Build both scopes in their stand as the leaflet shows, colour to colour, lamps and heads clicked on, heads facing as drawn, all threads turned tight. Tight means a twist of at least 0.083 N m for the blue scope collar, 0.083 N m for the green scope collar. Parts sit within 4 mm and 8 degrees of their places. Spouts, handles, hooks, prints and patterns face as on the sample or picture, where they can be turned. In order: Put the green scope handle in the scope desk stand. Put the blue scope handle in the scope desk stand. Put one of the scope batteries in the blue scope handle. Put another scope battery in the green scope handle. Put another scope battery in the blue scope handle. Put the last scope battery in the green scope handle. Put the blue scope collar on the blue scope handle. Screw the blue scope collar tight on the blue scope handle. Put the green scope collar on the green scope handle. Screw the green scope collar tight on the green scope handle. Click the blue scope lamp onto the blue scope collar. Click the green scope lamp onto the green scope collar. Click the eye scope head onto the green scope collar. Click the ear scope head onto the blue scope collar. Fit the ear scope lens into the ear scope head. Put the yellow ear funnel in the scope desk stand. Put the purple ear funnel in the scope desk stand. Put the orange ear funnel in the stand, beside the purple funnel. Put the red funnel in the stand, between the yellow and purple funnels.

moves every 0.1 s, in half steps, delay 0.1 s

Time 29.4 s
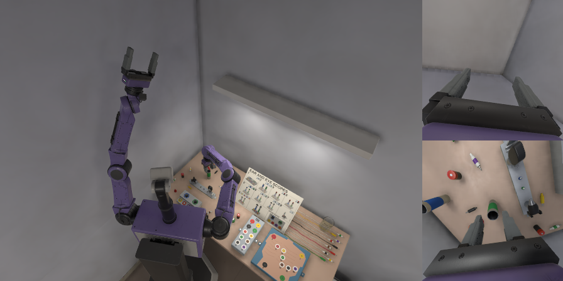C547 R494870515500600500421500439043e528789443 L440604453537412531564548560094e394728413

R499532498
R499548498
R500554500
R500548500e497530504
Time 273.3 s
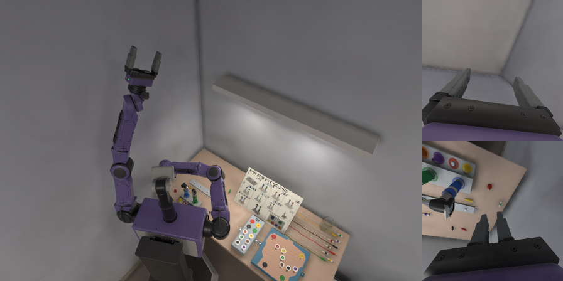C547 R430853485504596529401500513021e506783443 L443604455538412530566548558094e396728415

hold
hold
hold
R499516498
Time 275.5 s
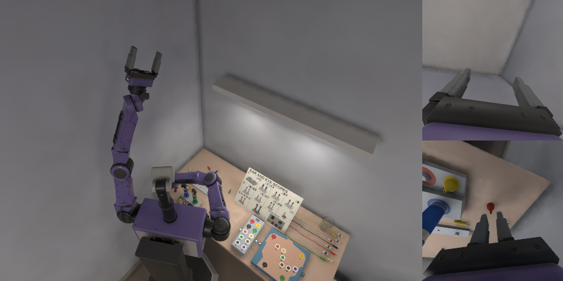C547 R430885485504595529401500513021e501800444 L443604454538412530566548558094e396728414

R504538500
R504532500
hold
R500510500
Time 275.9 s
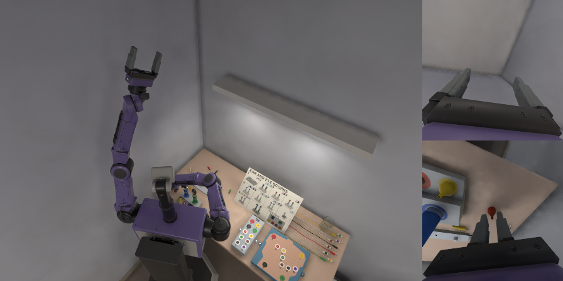C547 R431890485504596529401500513021e500803444 L443604454538412530566548558094e396728414

hold
hold
hold
R500500500500500500497
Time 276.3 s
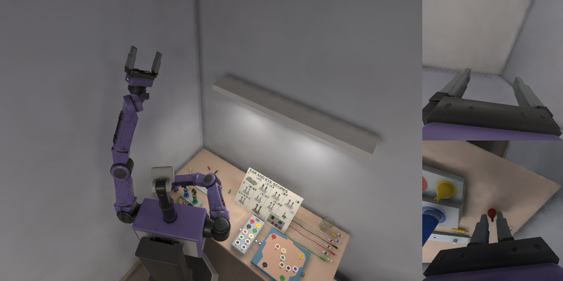C547 R431892485504595529401500513021e500803443 L443604454538412530566548558094e396728414

hold
R500498500500500500497
hold
R500500500500500500497
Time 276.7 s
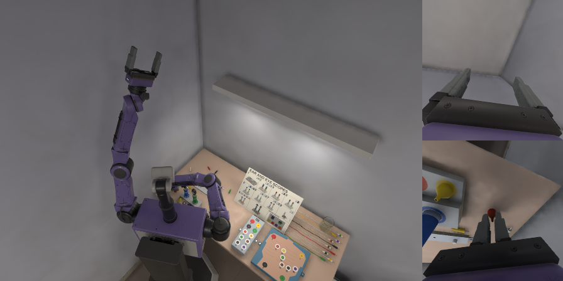C547 R431892485504595529401500513015e500803443 L443604454538412530566548558094e396728414

hold
R500500500500500500497
hold
R499500498500500500497
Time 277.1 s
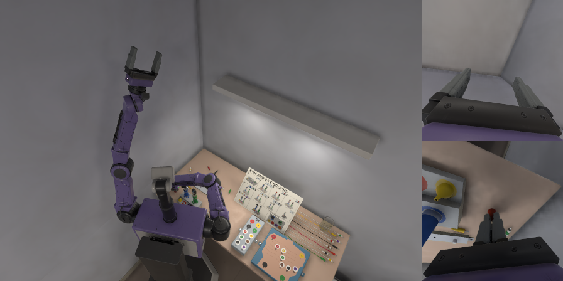C547 R431892485504596529401500513007e500803443 L443604454538412530566548558094e396728414

hold
R502500499
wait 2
R500500500500500500508
hold
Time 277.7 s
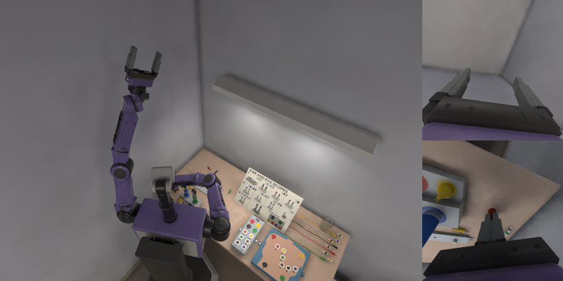C547 R431891485504595529401500513004e500803443 L443604454538412530566548558094e396728414

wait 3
R500478500e508494503
R500452500e514478504
R500414500e520454503
R502386495500502500500e522434502
R504380473500506500500e524424499
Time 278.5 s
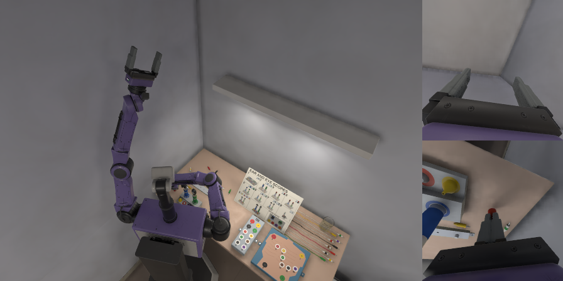C547 R431885485504595530401500513004e502800444 L443604455538412530566548558094e396728414

R507396444500510500500e522422495
R513446414499518498500e518436495
R525498394497522499500e513456495
R552538393497526499500e523472497
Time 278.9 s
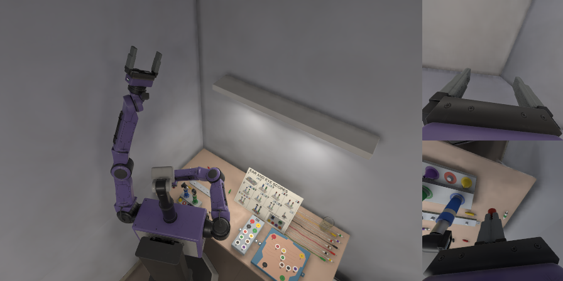C547 R432868476505595530402499519004e506786443 L443604454538412530566548558094e396728414

R576554404497528499500e538482498
R589556424497526499500e547490500
R588552444499522498500e547498500
R567546465500516500500
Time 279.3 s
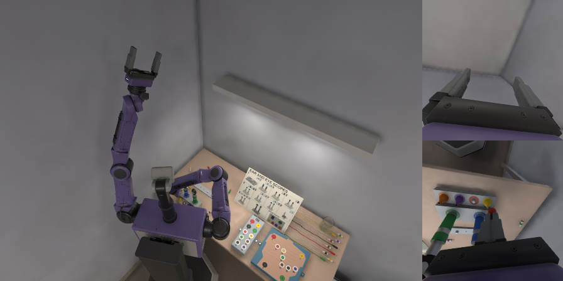C547 R441875462509596528405500532004e511784443 L443604454538412530566548558094e396728414

R542540478
R521528489
hold
hold
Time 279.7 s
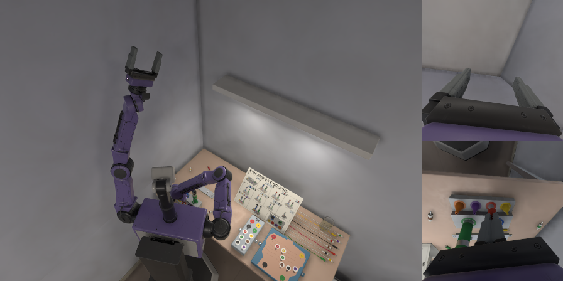C547 R450882458511596527408500538004e516785443 L443604454538412530566548558094e396728414

hold
R500500500
hold
hold
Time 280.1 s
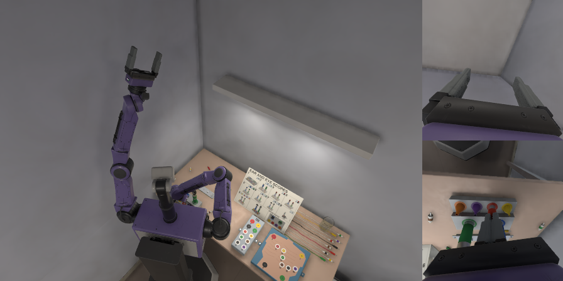C547 R451882458511596527408500538004e516785443 L443604454538412530566548558094e396728414

hold
R500504500
R501508502
R499512503502500499500
R499512503
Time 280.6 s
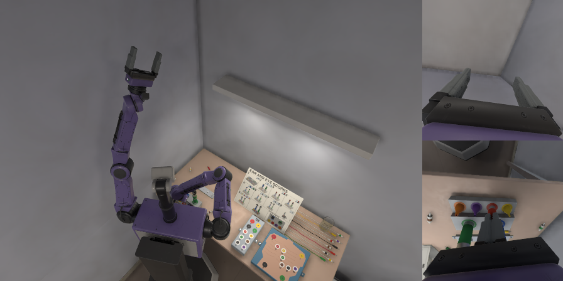C547 R451883458511596527408500538004e516786443 L443604454538412530566548558094e396728414

R500514500
R500514500
R500514500
R500512500
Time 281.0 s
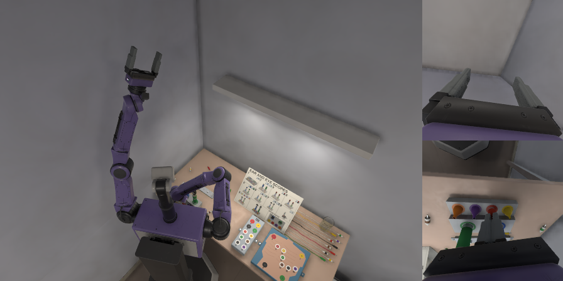C547 R451886458511595528408500538004e514787444 L443604454538412530566548558094e396728414

hold
R499504498
hold
hold
hold
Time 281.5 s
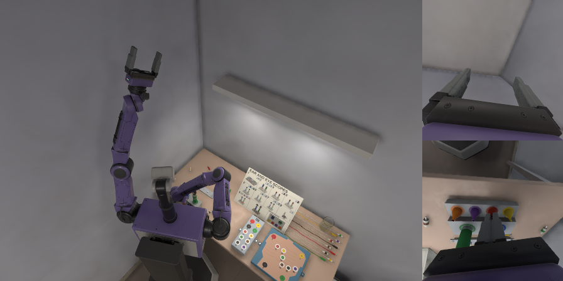C547 R450887458511595528408500538004e514788444 L443604454538412530566548558094e396728414

R500500500500500500516
hold
hold
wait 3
R500478500
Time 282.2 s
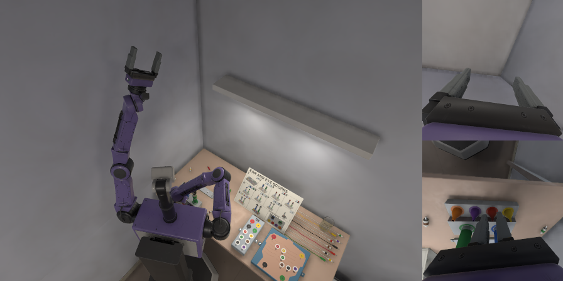C547 R450887458511595528408500538020e514788444 L443604454538412530566548558094e396728414

R500454500497500499500e515476494
R500418500494500501500e527456490
R501394497492500502500e537444485
R499374498491500505500e542436480
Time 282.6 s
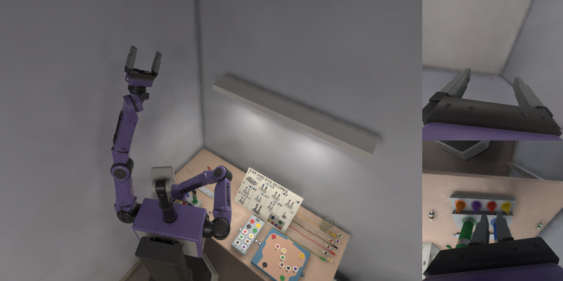C547 R450878458511596526408500538020e516784443 L443604454538412530566548558094e396728414

R498368496488500504500e542436476
R498366496487500505500e538438473
R498366496487500505500e534440471
R498376496488500504500e528448472
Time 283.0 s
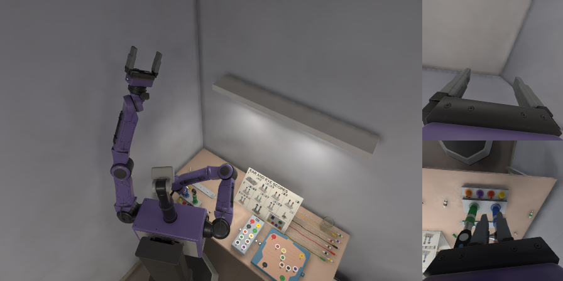C547 R450857458508597521408500538020e522774440 L443604454538412530566548558094e396728414

R499392498490500503500e521456475 Le498500501
R499416498492500502500e515466481
R499440498492500502500
R500464500
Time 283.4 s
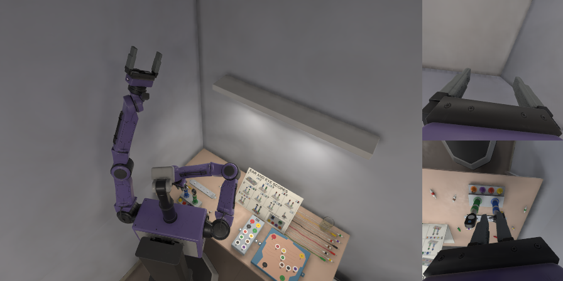C547 R450839457506599515408500538020e527765435 L443604454538412530566548558094e396728414

hold
hold
hold
hold
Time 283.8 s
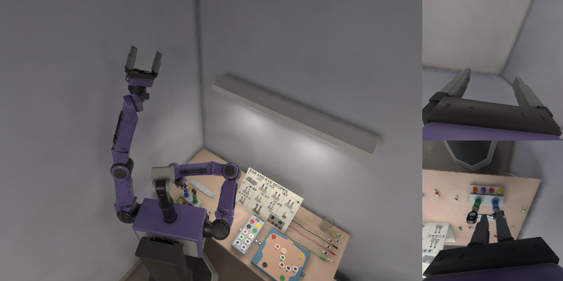C547 R450837457506599514408500538020e527764434 L443604454538412530566548558094e396728414

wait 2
R500500500500500500540
R500500500500500500540
R500500500500500500535
hold
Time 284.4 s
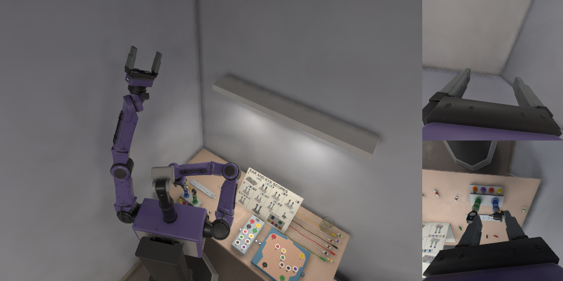C547 R450837457506599514408500538060e527764434 L443604454538412530566548558094e396728414

hold
hold
hold
hold
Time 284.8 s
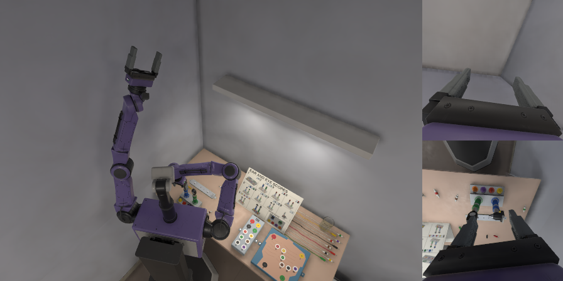C547 R450837457506599514408500538070e527764434 L443604454538412530566548558094e396728414

hold
hold
hold
hold
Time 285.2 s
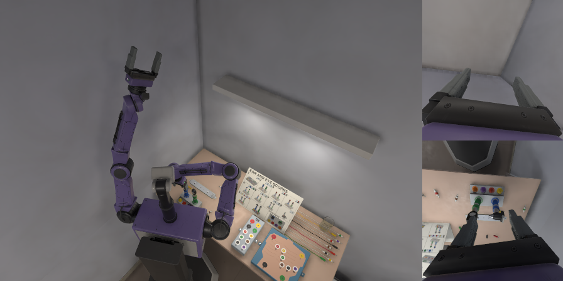C547 R450837457506599514408500538070e527764434 L443604454538412530566548558094e396728414

done
